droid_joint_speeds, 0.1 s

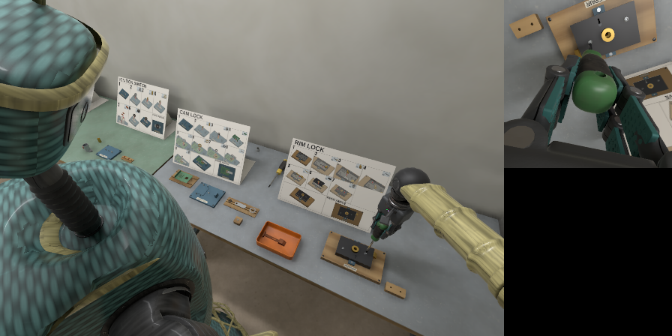R joints 104 44 64 104 95 71 -114, 751 -202 213, 3 1 -100, 16 99 1, 30. Torso joints 808. Base. Camera 143 -341 976, 39 59 -71, 82 -58 -3

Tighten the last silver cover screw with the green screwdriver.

[0.00, 0.00, 0.00, 0.00, 0.00, 0.00, 0.00, 0.80, 0.000, 0.000, 0.000, 0.00]
